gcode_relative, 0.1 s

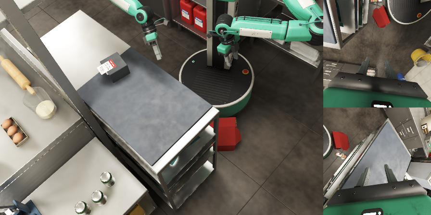R 507 -165 1035, 46 41 -79, 74 31 59, 44. L 434 184 1018, 8 25 -97, -92 39 2, 43. Base. Camera 1366 334 2161, -44 -29 -85, -34 93 -14

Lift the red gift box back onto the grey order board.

T1 G91 G1 X0.0 Y0.0 Z0.0 A0.0 B0.0 C0.0 S43.3
M100 (base) -2.1 4.1 0.0
